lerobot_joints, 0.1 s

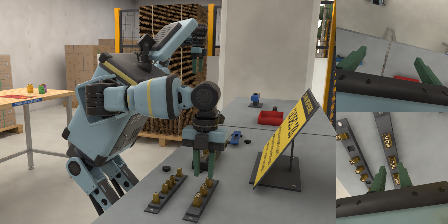R joints 141 63 -106 69 -82 95 -84, 552 -535 73, 0 0 -100, 100 -1 0, 27. L joints 41 132 29 118 -34 97 -140, 303 308 289, 0 0 -100, 0 100 0, 110. Torso joints 347. Base. Camera 728 -1296 393, -34 92 -20, 94 35 1
{"right_j1.pos": 141.2, "right_j2.pos": 62.9, "right_j3.pos": -105.9, "right_j4.pos": 69.3, "right_j5.pos": -82.1, "right_j6.pos": 94.8, "right_j7.pos": -83.7, "right_grip.pos": 25, "left_j1.pos": 40.9, "left_j2.pos": 131.9, "left_j3.pos": 29.1, "left_j4.pos": 118.4, "left_j5.pos": -34.4, "left_j6.pos": 97.4, "left_j7.pos": -139.8, "left_grip.pos": 100, "t1.pos": 346.7, "forward.pos": 0.0, "left.pos": 0.0, "turn_left.pos": 0.0}

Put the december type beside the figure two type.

{"right_j1.pos": 140.1, "right_j2.pos": 62.9, "right_j3.pos": -106.0, "right_j4.pos": 68.7, "right_j5.pos": -82.6, "right_j6.pos": 93.5, "right_j7.pos": -84.4, "right_grip.pos": 25, "left_j1.pos": 40.9, "left_j2.pos": 131.9, "left_j3.pos": 29.1, "left_j4.pos": 118.4, "left_j5.pos": -34.4, "left_j6.pos": 97.5, "left_j7.pos": -139.8, "left_grip.pos": 100, "t1.pos": 346.7, "forward.pos": 0.1, "left.pos": -0.1, "turn_left.pos": 0.0}
